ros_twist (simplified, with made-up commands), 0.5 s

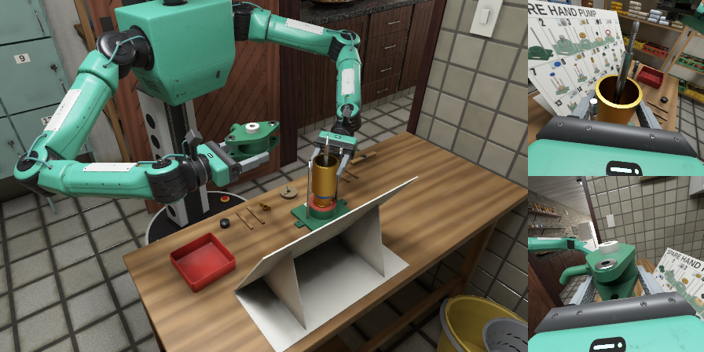R 627 -229 322, 21 98 0, 98 -21 -1, 76. L 673 0 165, 26 -90 -34, -96 -27 -1, 71. Base. Camera 1154 -720 768, -57 57 -59, 72 69 -3

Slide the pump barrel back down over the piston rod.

right_twist: {linear: {x: 0.000, y: 0.000, z: 0.000}, angular: {x: 0.00, y: 0.00, z: 0.00}}
right_gripper: {position: 0.060}
left_twist: {linear: {x: 0.000, y: 0.000, z: -0.009}, angular: {x: 0.00, y: 0.00, z: 0.00}}
left_gripper: {position: 0.060}
cmd_vel: {linear: {x: 0.000, y: 0.000}, angular: {z: 0.000}}
